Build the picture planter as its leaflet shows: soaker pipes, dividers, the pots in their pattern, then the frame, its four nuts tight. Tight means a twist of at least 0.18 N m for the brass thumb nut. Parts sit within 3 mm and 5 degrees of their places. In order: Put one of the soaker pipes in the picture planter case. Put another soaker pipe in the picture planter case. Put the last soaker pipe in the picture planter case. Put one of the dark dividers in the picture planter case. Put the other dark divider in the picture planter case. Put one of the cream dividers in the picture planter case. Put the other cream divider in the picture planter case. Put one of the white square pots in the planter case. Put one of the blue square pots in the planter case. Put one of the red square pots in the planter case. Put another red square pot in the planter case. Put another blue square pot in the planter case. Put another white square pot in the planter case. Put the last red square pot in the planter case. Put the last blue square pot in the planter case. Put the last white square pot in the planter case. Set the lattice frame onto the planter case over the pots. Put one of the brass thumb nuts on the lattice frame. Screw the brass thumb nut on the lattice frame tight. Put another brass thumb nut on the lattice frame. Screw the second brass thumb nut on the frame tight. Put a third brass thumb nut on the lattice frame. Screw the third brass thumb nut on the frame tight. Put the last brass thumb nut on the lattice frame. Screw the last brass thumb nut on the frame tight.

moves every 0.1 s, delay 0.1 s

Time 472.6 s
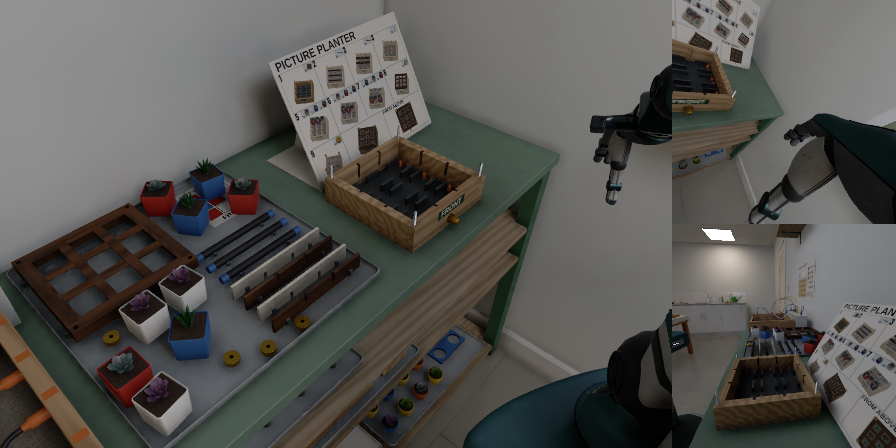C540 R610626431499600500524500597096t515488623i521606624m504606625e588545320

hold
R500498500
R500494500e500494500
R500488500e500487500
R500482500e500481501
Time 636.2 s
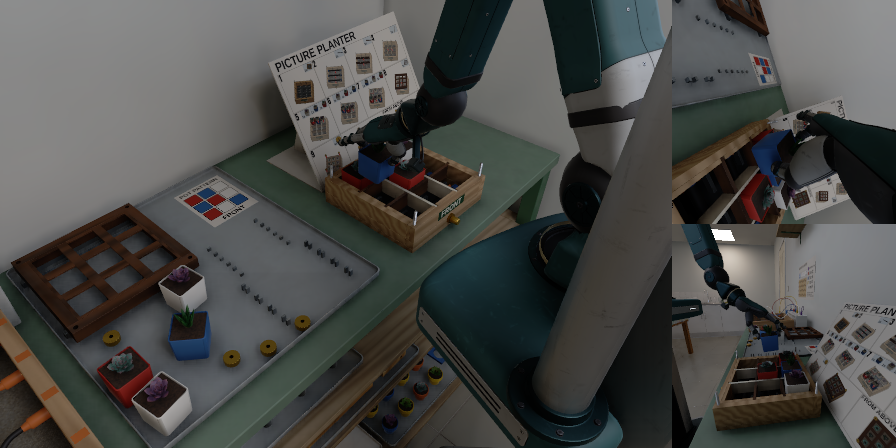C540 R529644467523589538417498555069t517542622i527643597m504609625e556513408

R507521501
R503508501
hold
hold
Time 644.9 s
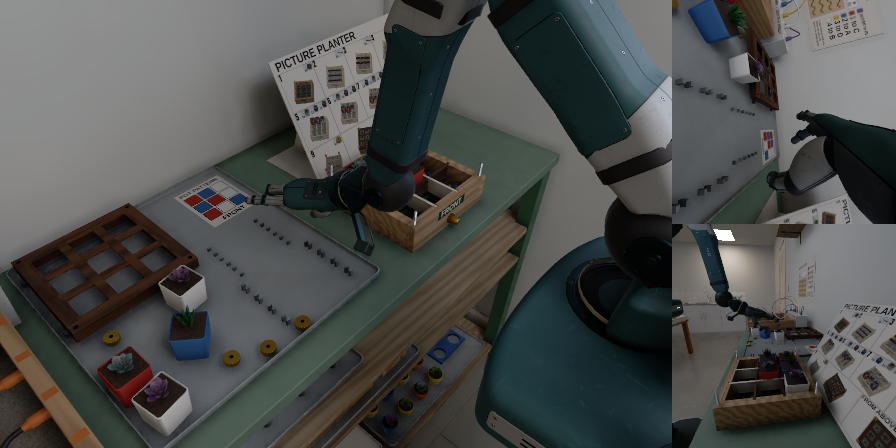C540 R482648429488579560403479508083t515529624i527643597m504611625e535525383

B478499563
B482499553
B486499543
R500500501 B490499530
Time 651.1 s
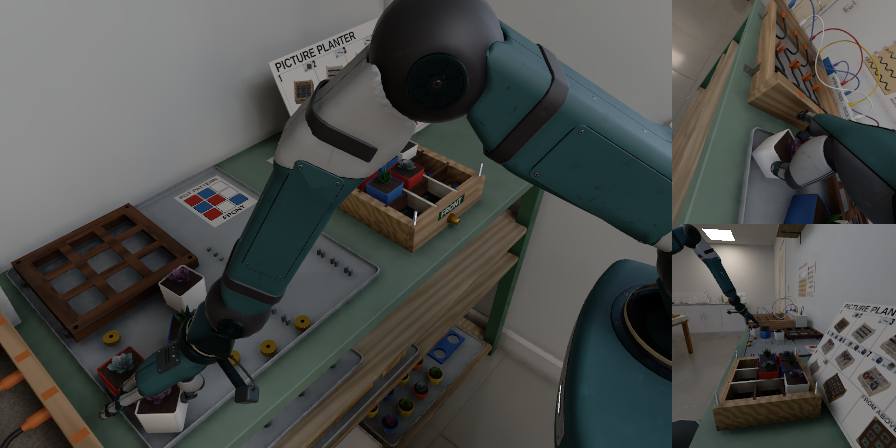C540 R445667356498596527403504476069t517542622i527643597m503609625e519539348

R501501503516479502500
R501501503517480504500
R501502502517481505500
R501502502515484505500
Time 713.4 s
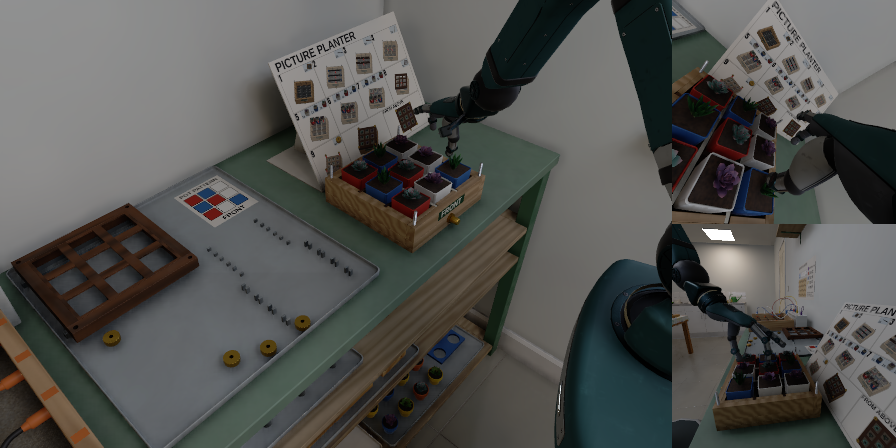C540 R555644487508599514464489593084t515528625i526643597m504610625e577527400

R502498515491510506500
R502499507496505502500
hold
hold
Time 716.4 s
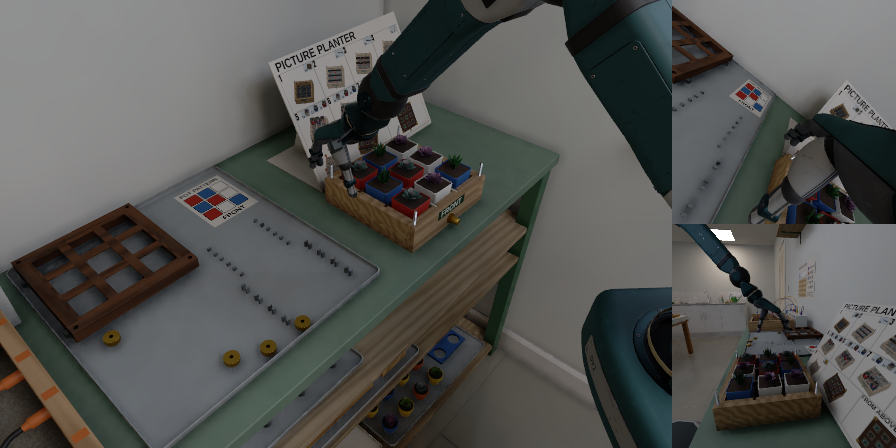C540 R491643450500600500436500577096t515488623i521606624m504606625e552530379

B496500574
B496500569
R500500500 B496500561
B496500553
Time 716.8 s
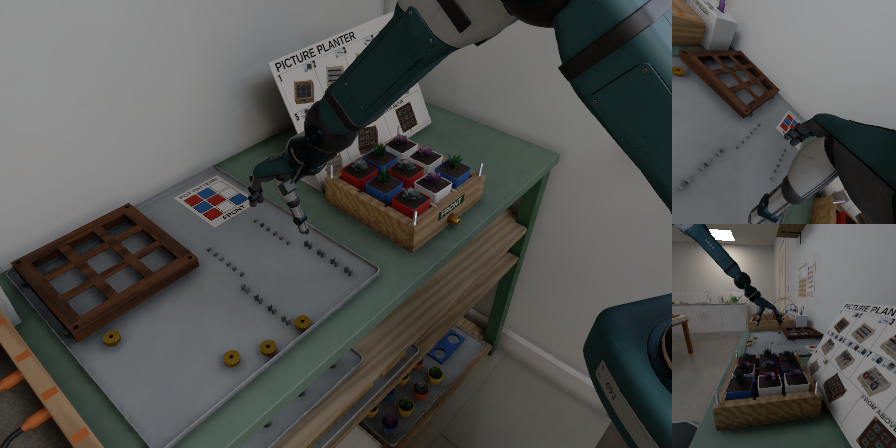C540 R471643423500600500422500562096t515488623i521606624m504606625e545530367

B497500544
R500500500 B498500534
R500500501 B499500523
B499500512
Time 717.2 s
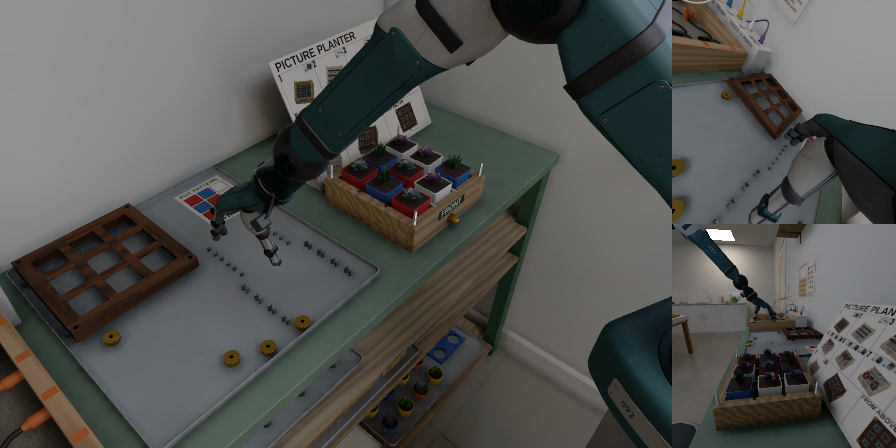C540 R462643406500600500415500552096t515488623i521606624m504606625e542530360

R500500501 B503500502
B511500496
B524500491
R498501499500500500500 B536499487
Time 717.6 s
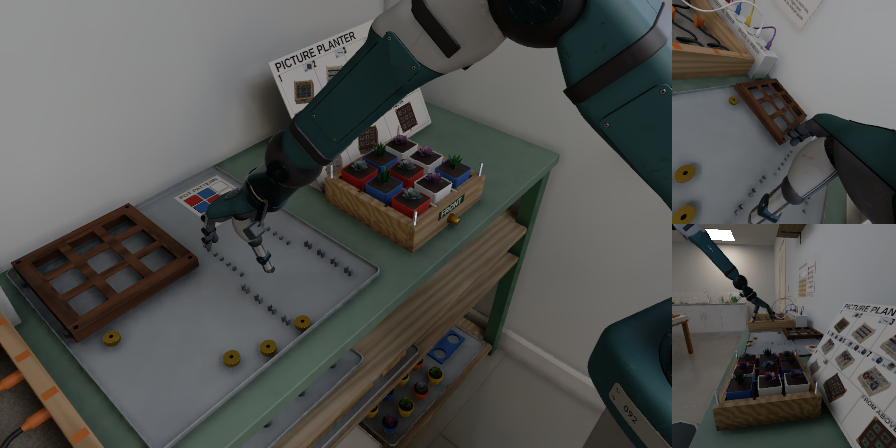C540 R460643405500600500414500552096t515488623i521606624m504606625e541530359

B547499484
B555499483
B562499482
B566498480
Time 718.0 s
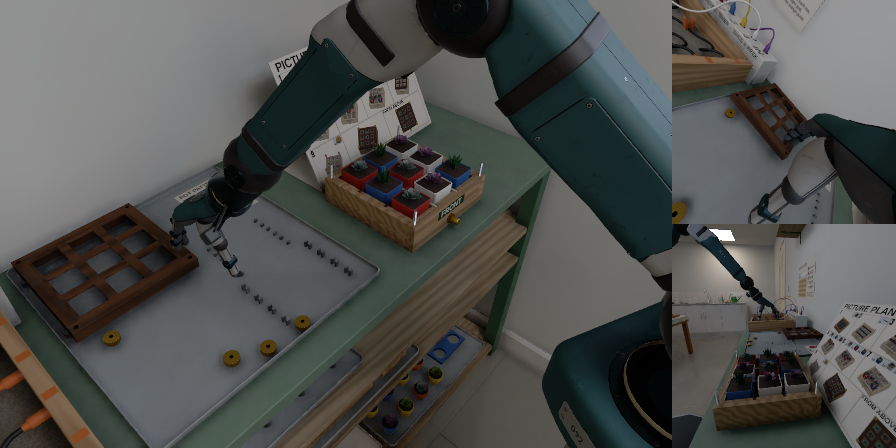C540 R444643403500600500417500555096t515488623i521606624m504606625e520530353

R500500501 B568498480
R501500501 B568499482
B565499483
R500500499 B559499483
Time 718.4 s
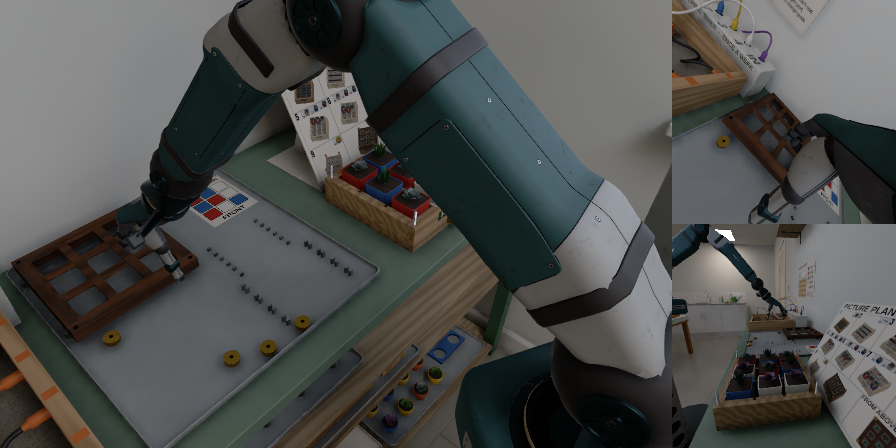C540 R425643401500600500420500560096t515488623i521606624m504606625e501530349

B551499485
B542499489
B530499492
B518500496
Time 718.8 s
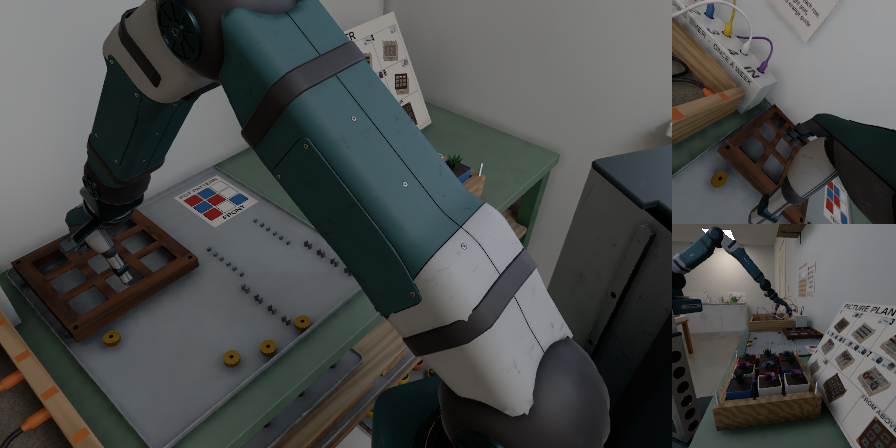C540 R407644401500600500423500564096t515488623i521606624m504606625e479530344

hold
hold
hold
hold
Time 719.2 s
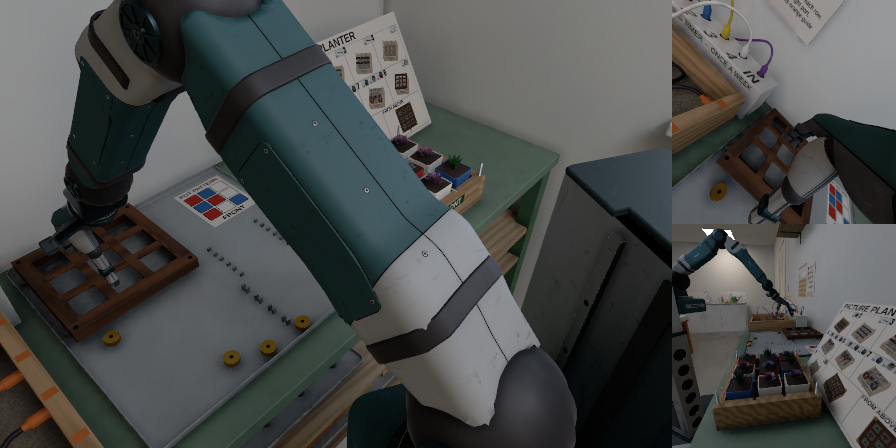C540 R404643400500600500423500564096t515488623i521606624m504606625e478530344

hold
hold
hold
hold
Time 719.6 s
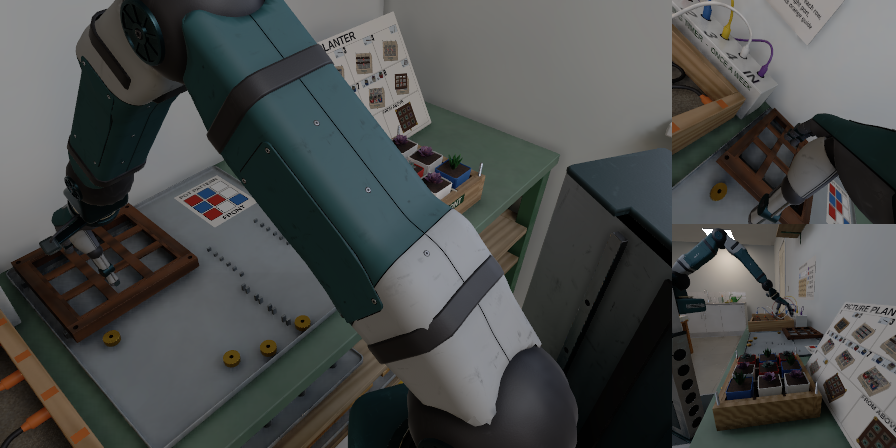C540 R404643400500600500423500564096t515488623i521606624m504606625e478530344

hold
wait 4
R495506510500501500500
R490512522501502501500
R485520533501502501500
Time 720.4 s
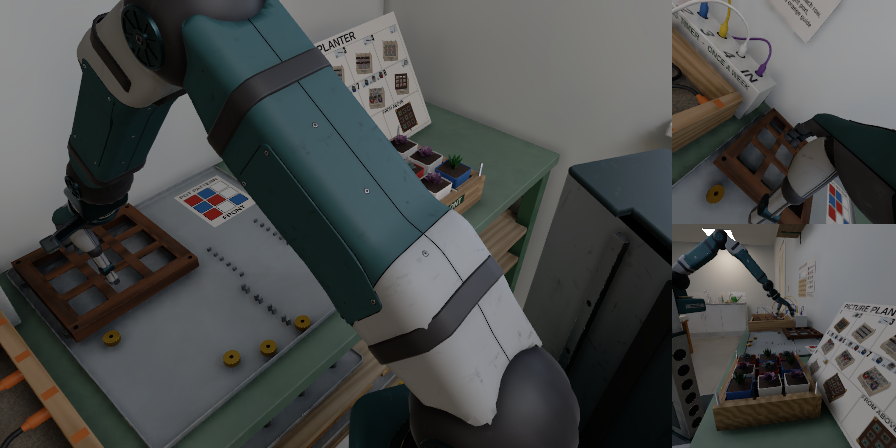C540 R403645403500600500424500564096t515488623i521606624m504606625e477531345

R483523540502502501500
R482525543502503501500
R482525542502503502500
R484522537
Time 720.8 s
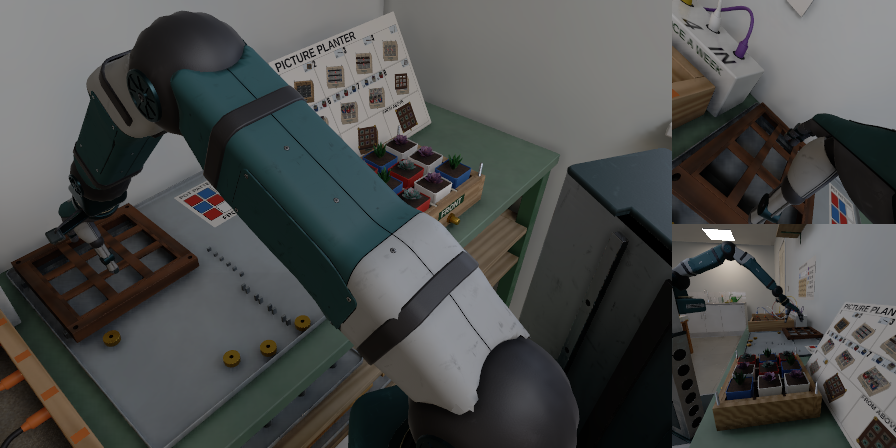C540 R396654419499600502426498567096t515488623i521606624m504606625e472546353

R488516528502501501500
R493508516
hold
hold
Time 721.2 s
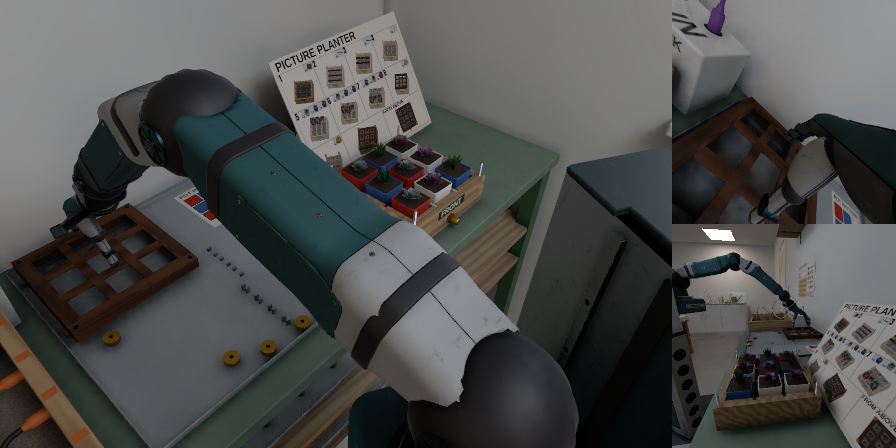C540 R391660429498600503427497568096t515488623i521606624m504606625e469560359

hold
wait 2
R499500499
hold
hold
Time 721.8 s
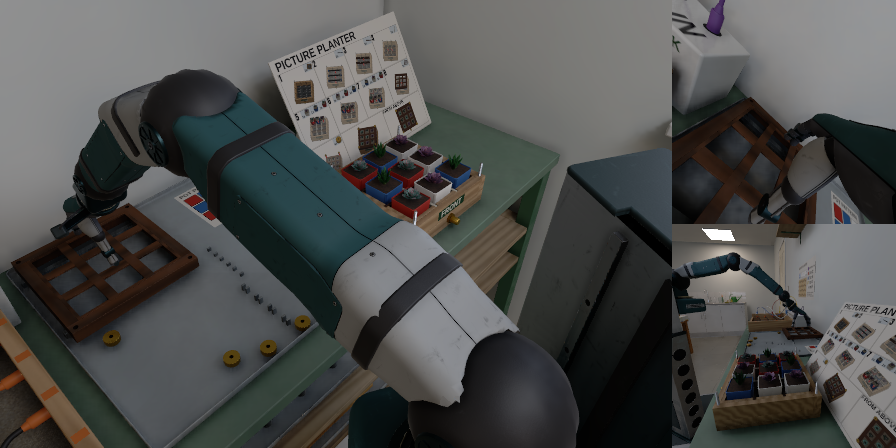C540 R391660429498600504427496568096t515488623i521606624m504606625e469560359

hold
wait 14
R501509500
R501518500500501501500
R501522500
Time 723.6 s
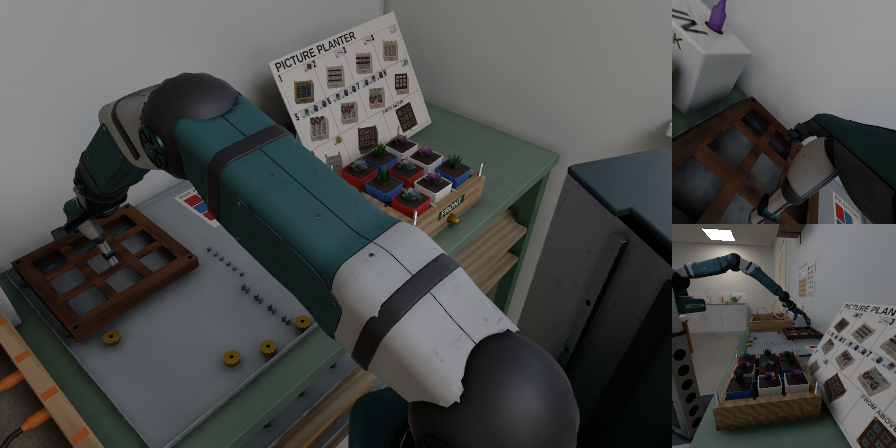C540 R391662429498600504427496568096t515488623i521606624m504606625e469561359

R500520501
R500516500
R500512500
R500506500
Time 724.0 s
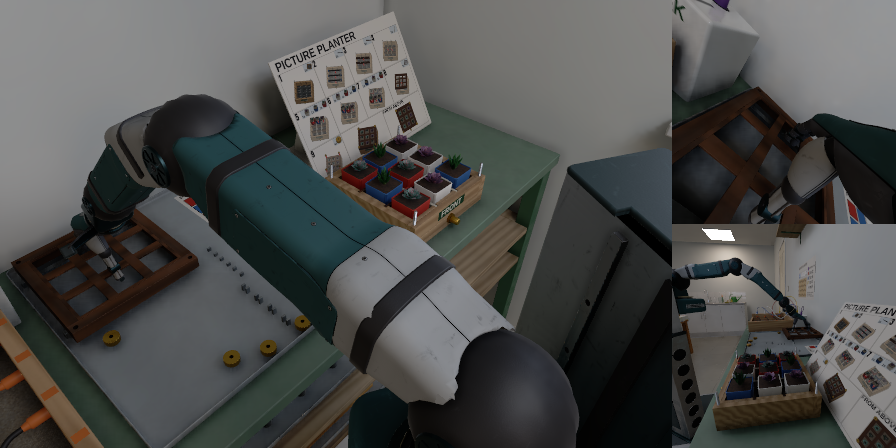C540 R391670429497600504427495569096t515488623i521606624m504606625e468567360

R500502500
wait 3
Rt500510501i500491501m500495500
hold
Rt500509501i500492501m500495500
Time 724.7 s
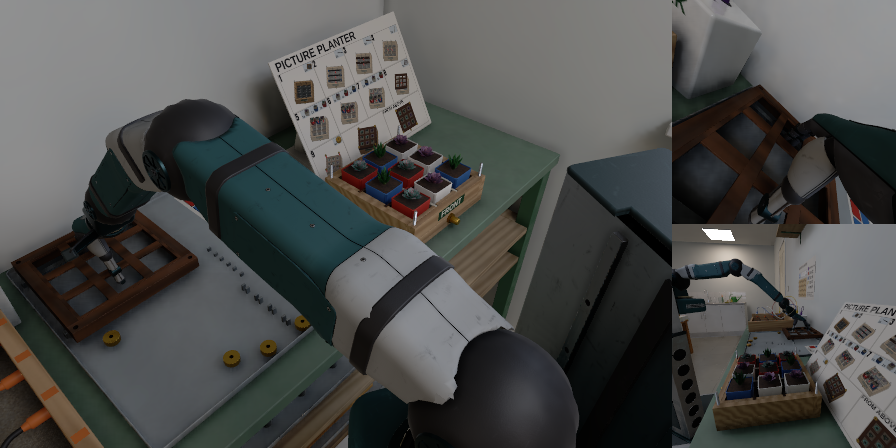C540 R391671429497600504427495569096t515489623i521604625m504606625e467568360

Rt500507500i500499500m500495500
Rt500502500m500495500
Rm500495500
Rt500503500i500498500m500499500
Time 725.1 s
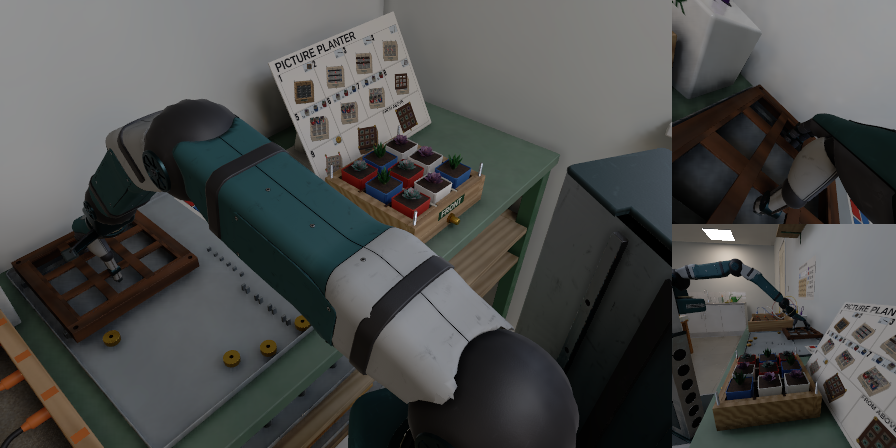C540 R391671429497600504427495569085t515498624i521598625m504599625e467568360

Rt500514501i500491501m500497500
Rt501527500i500483502m500493500
Rt502539497i499476501m500488500
Rt502537497i499476501
Ri499474501m500486500
hold
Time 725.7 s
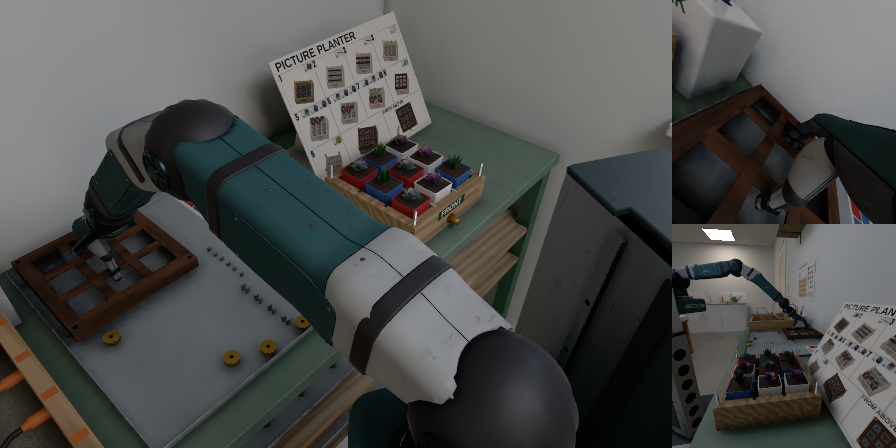C540 R391671429497600504427495569081t515501624i521597625m504597625e467568360

Rt502536496
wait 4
R501498500
hold
hold
R500488500
R500475500
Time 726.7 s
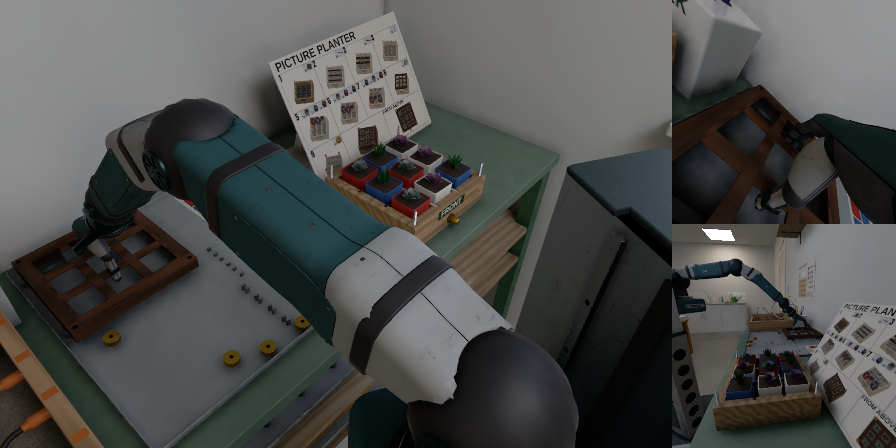C540 R391671429497600504427495569081t515501624i521597625m504598625e467568360

R502462498
R506455496
R508449494
R509449492
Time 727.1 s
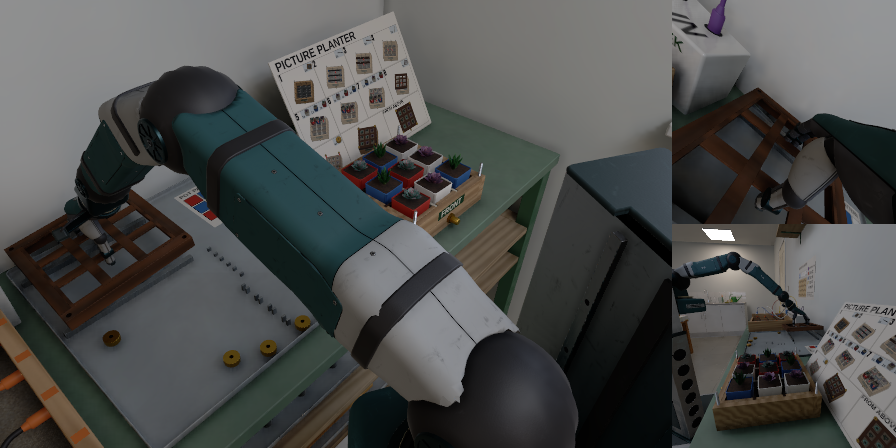C540 R392658428497600504427495569080t515502624i521597625m504597625e470557358

R508454492
R507462493
R505477496
R502491498
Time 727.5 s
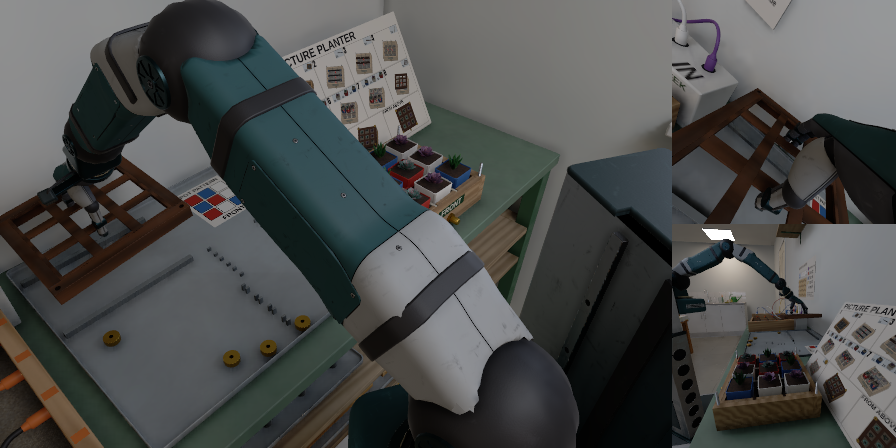C540 R396638425497600504427495569080t515502624i521597625m504596626e475541353

hold
hold
hold
hold
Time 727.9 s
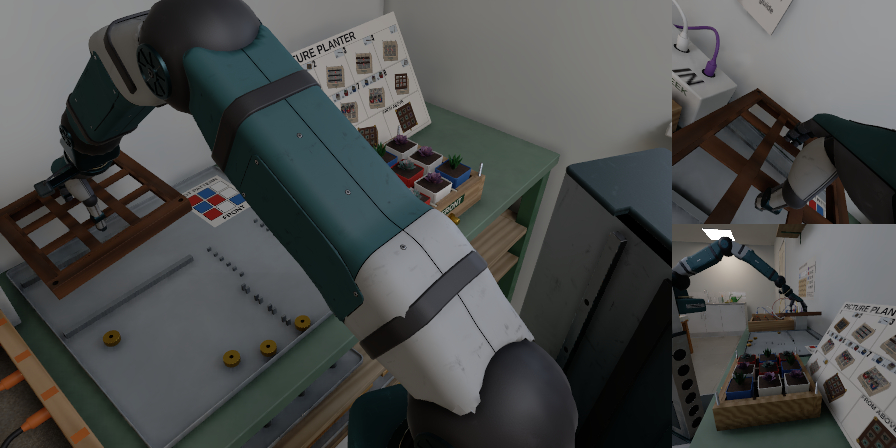C540 R396637425497600504427495569080t515502624i521597625m504596626e475541353

R506498487500499500500
R511498473500498500500
R515497462500497500500t501536496m501488499
R516497457500496500500
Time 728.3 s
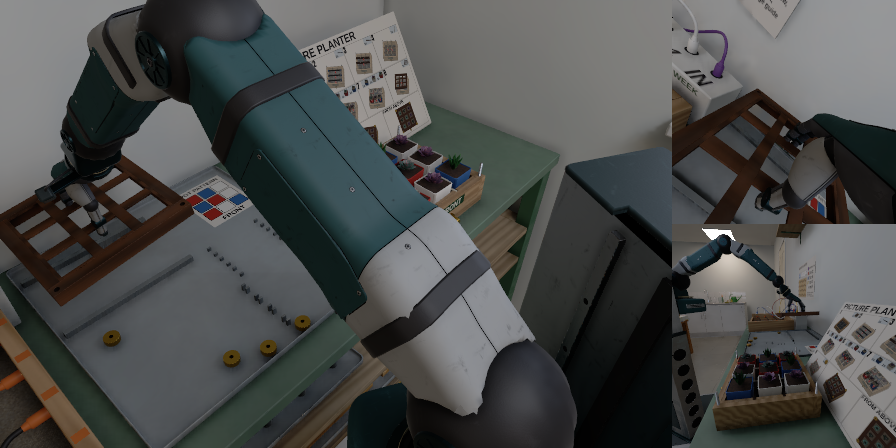C540 R399637418497600504426495567080t515502624i521597625m504596626e477534348

R517498456500496499500
R517498456500496499500
R517498455499496499500
R517498456499496499500
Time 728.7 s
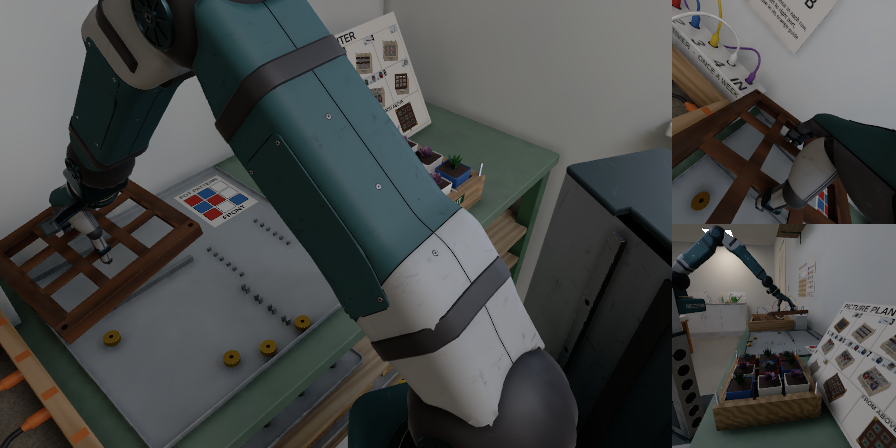C540 R405636402497600504423495563080t515502624i521597625m504596625e481526342

R515498460500496500500
R512498466500496500500
R507499479
hold
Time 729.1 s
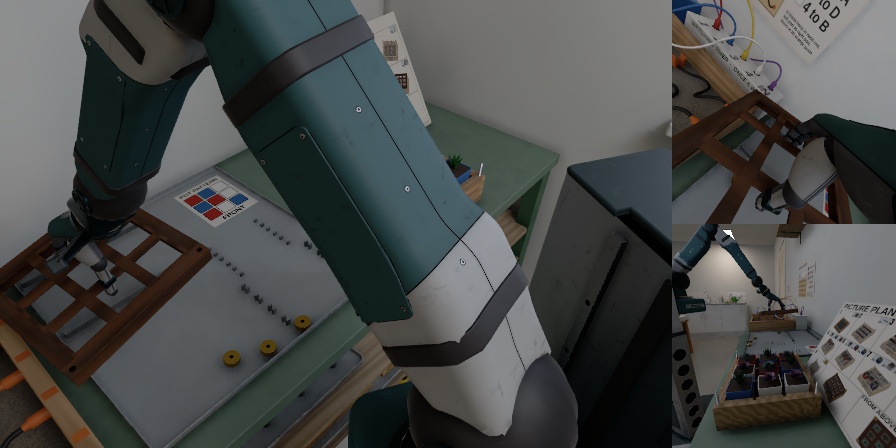C540 R411636386496600504419494559080t515502624i521597625m504596625e485519334

hold
hold
hold
hold
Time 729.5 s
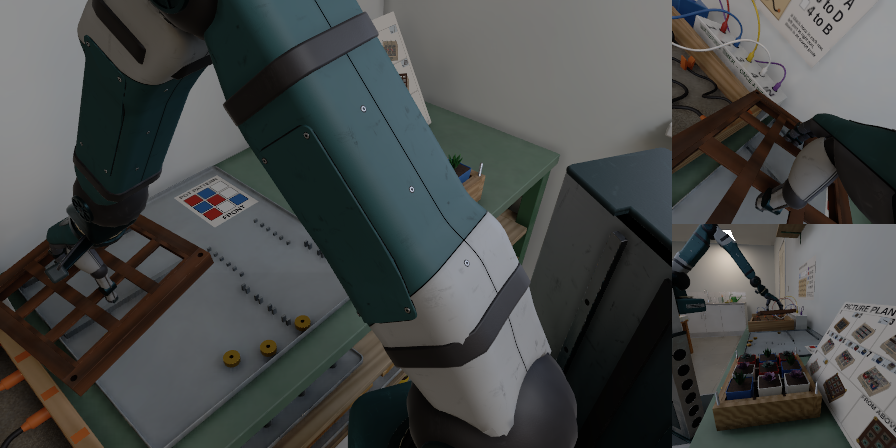C540 R412636384497600504419495558080t515502624i521597625m505596625e485518334

hold
R500500500
hold
R500499499
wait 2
B499500503
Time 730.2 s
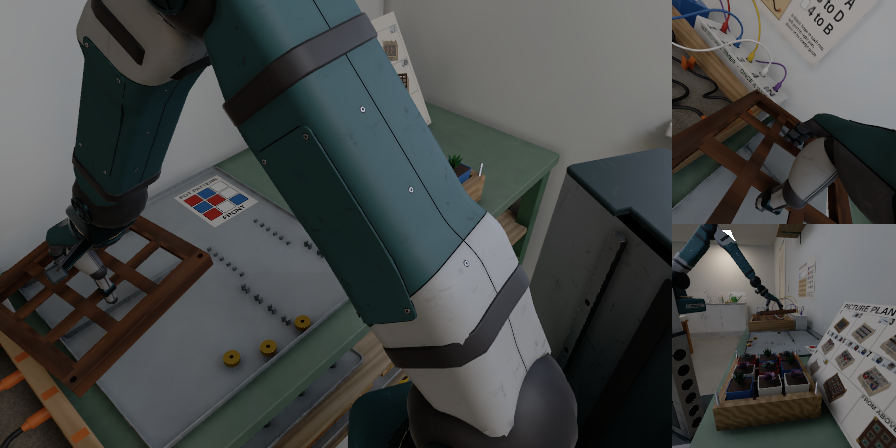C540 R412636383497600504419495558080t515502624i521597625m505596625e485518334

B496500513
B493500528
B489500544
R500498499 B485499557
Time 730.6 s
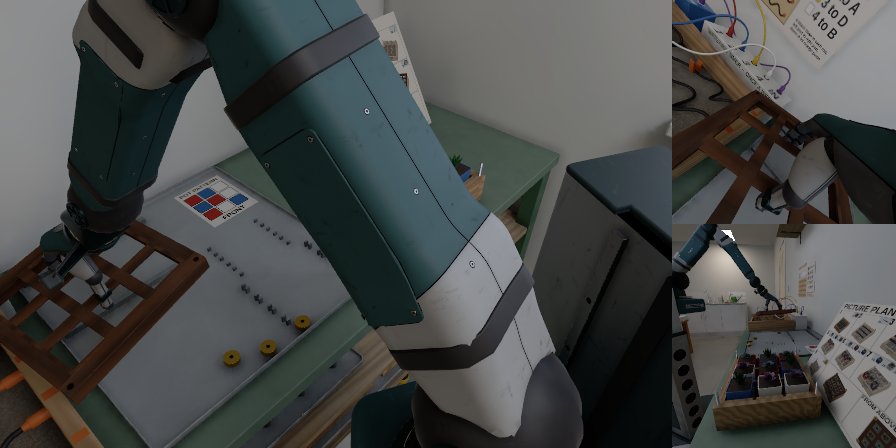C540 R410636377497600503416495554080t515502624i521597625m505596625e486518330

Rt503536496 B482499566
B480499572
R500499499 B479499576
B479498578
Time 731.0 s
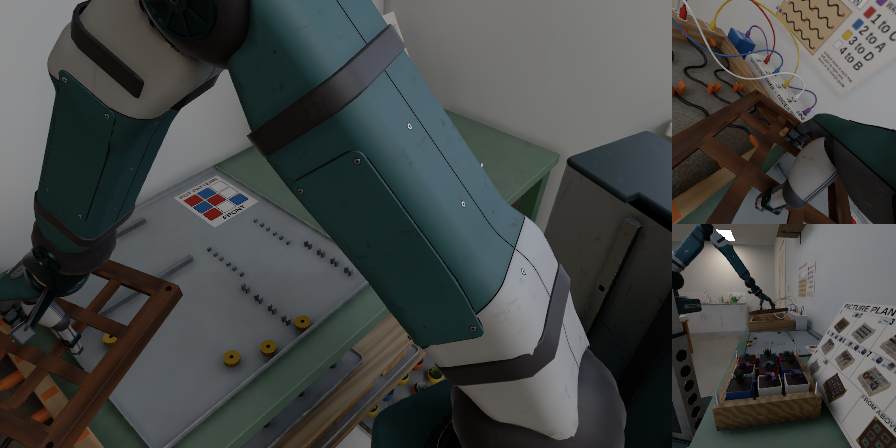C540 R406636357496600503408495540080t515502624i521597625m505596625e489518324

B479498576
B481499569
R501499501 B484499558
B487499547
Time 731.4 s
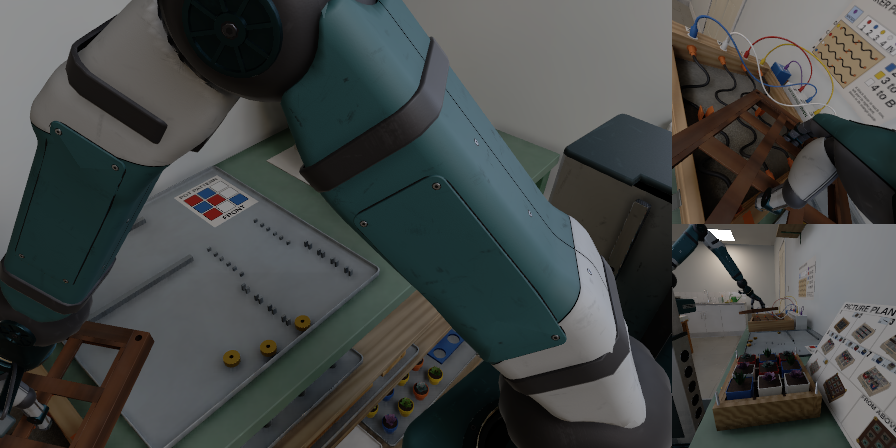C540 R406636330495600502402495519080t515502624i521597625m505596625e494518315

B491499534
R500499501 B495500518
B496500505
R499499501 B492500499
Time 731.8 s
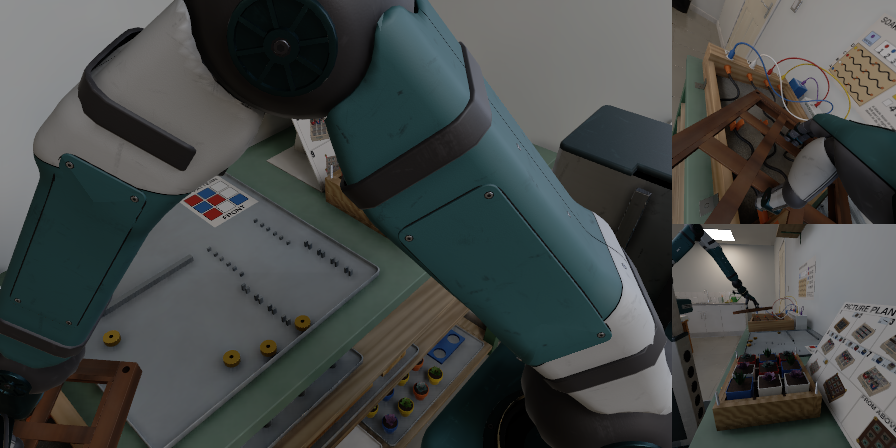C540 R409636317495600502400495509080t515502624i521597625m505596625e497518312

B484500499
B474500500
B465500500
B457500500
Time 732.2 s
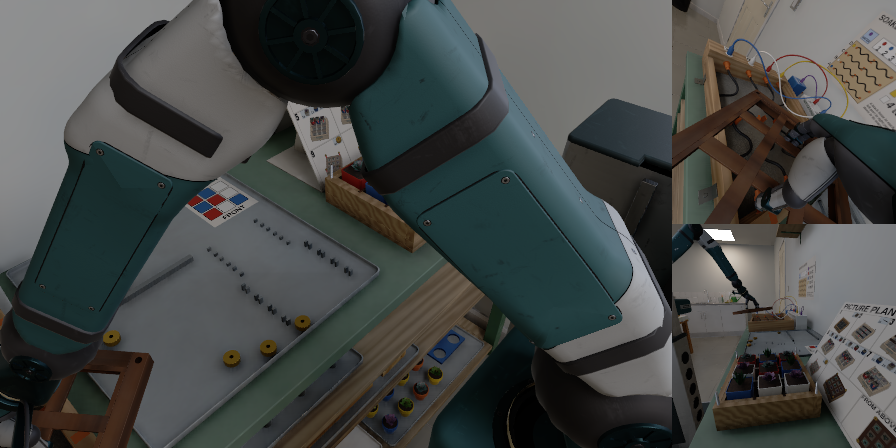C540 R413636322495600502400495509080t515502624i521597625m505596625e501518316

B450500501
B444500501
B438500501
B434500501
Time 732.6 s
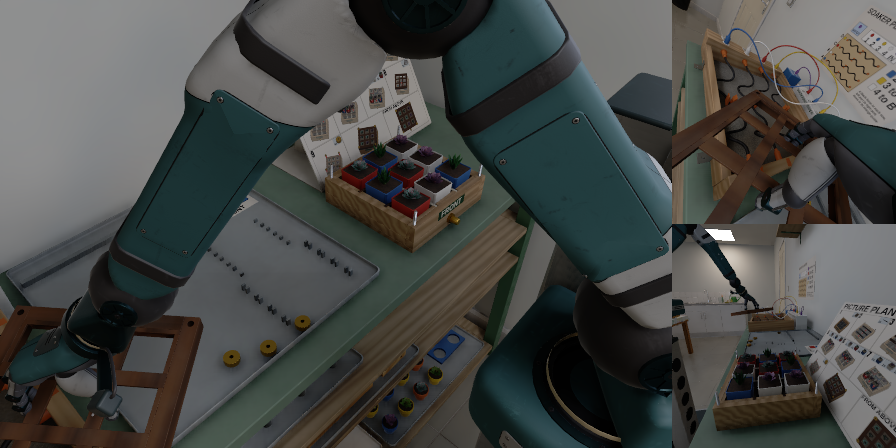C540 R429636339495600502400495509080t515502624i521597625m505596625e519518336

B431500501
B428500501
B426500501
B427500501
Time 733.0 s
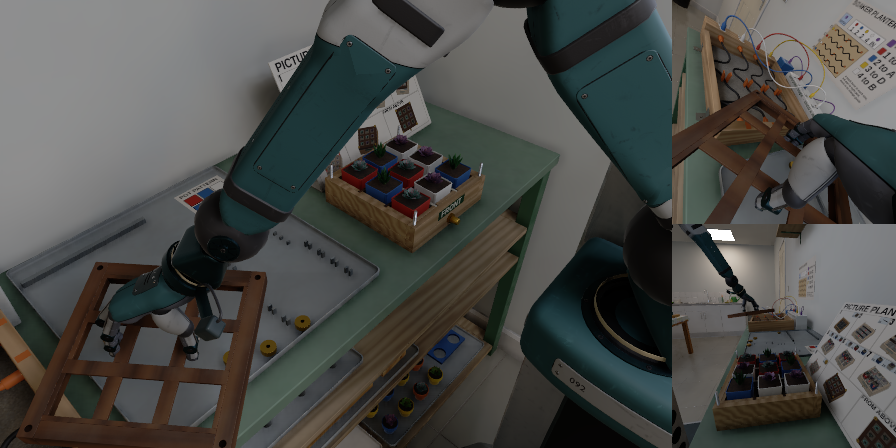C540 R448636360495600502400495508080t515502624i521597625m505596625e540518357

B428500500
B431500500
B434500501
B439500501
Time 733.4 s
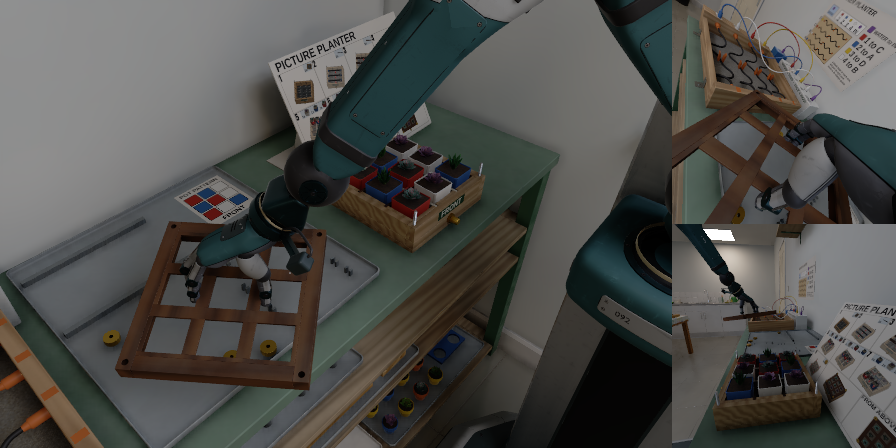C540 R466636379495600501400495508080t515502624i521597625m505596625e555518374

B444500501
B451500500
B458500500
B466500500
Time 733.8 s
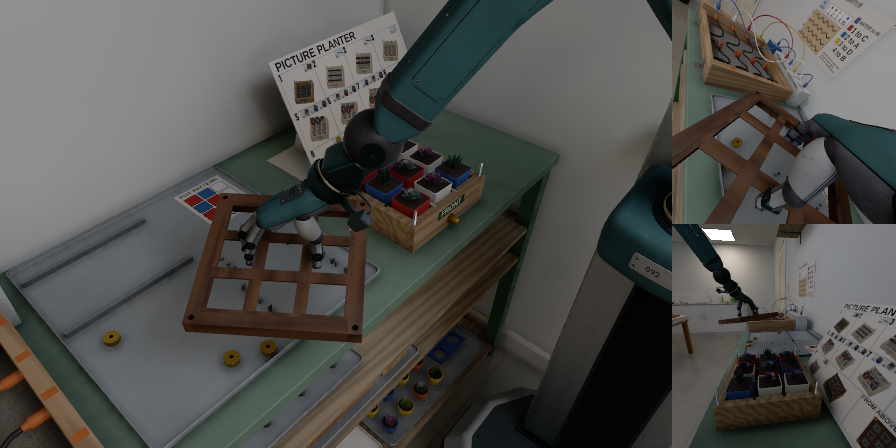C540 R484636398495600501400495508080t515502624i521597625m505596625e574518394

B475500500
B484500500
hold
B498500495
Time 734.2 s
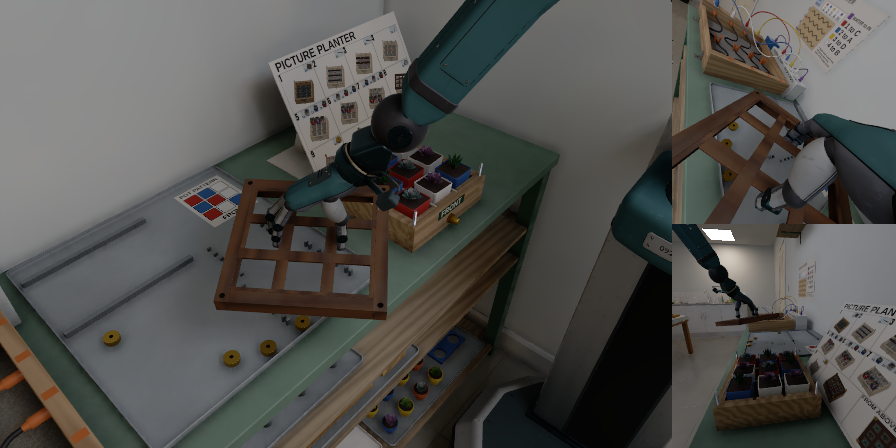C540 R490636404495600501400495508080t515502624i521597625m505596625e579518399

B499500485
B497500472
R501498502 B495500461
B494500451
